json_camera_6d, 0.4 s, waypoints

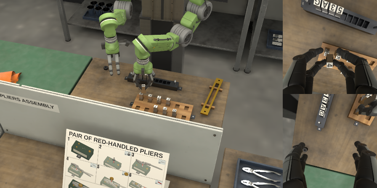R -138 -158 1804, 7 72 69, 6 69 -73, 126, tips 18 -74 147, 18 74 147, -18 74 147, -18 -74 147. L 11 -52 1756, 2 70 71, 100 0 -3, 34, tips 18 25 146, 18 -25 146, -18 -14 148, -18 14 148. Base. Camera 1330, -3 -70 -71
{"right": {"position": [-0.138, -0.158, 1.804], "rotation": [0.996, -0.093, -0.004, 0.062, 0.686, -0.725], "gripper": 0.126, "thumb": [0.018, -0.074, 0.147], "index": [0.018, 0.074, 0.147], "middle": [-0.018, 0.074, 0.147], "ring": [-0.018, -0.074, 0.147]}, "left": {"position": [0.011, -0.052, 1.756], "rotation": [0.024, -0.715, 0.699, 0.999, 0.000, -0.035], "gripper": 0.034, "thumb": [0.018, 0.025, 0.146], "index": [0.018, -0.025, 0.146], "middle": [-0.018, -0.014, 0.148], "ring": [-0.018, 0.014, 0.148]}, "base": [0.000, 0.000, 0.000]}

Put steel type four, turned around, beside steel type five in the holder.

{"right": {"position": [-0.138, -0.158, 1.804], "rotation": [0.996, -0.092, -0.002, 0.062, 0.685, -0.726], "gripper": 0.126, "thumb": [0.018, -0.074, 0.147], "index": [0.018, 0.074, 0.147], "middle": [-0.018, 0.074, 0.147], "ring": [-0.018, -0.074, 0.147]}, "left": {"position": [0.035, -0.080, 1.779], "rotation": [0.607, -0.577, 0.547, 0.794, 0.415, -0.444], "gripper": 0.034, "thumb": [0.018, 0.025, 0.146], "index": [0.018, -0.025, 0.147], "middle": [-0.018, 0.004, 0.140], "ring": [-0.018, -0.004, 0.140]}, "base": [0.000, 0.000, 0.000]}
